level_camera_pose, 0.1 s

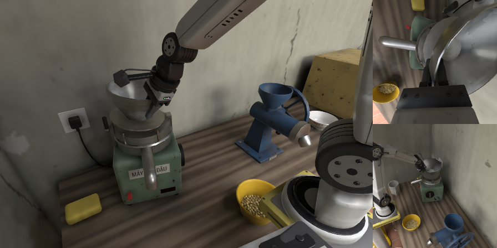R -101 251 454, -47 87 18, -50 -43 75, 11. Camera 587, 0 54 84, 100 0 0
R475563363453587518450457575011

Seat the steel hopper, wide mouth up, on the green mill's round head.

R475565364453586519450456575000
